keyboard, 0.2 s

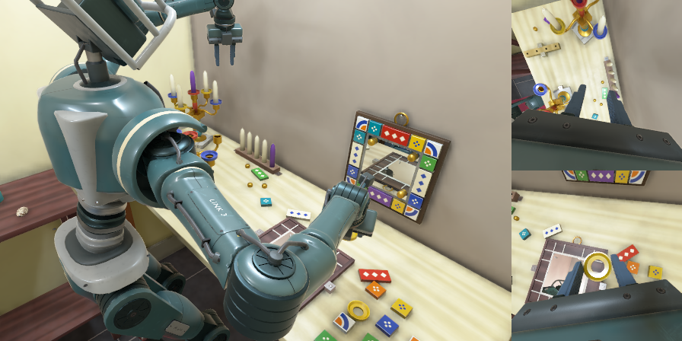R 228 543 605, 24 81 53, 91 0 -41, 51. L -105 288 1176, -5 98 21, 97 0 25, 39. Base. Camera 707, 1 53 85, 100 -1 0

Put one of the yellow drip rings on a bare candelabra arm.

R> a46 r15 w24 q15 x3
